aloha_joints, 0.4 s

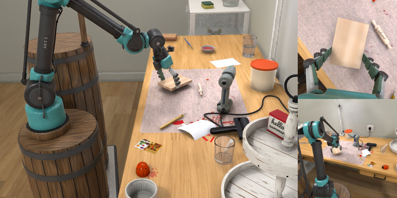R joints -96 16 131 9 73 -28, 113 553 40, -18 27 -95, 85 53 -1, 98. Camera 1540 304 733, -88 9 -47, 12 99 -5
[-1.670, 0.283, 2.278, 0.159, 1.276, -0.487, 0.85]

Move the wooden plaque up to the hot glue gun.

[-1.678, 0.316, 2.180, 0.067, 1.241, -0.188, 0.78]
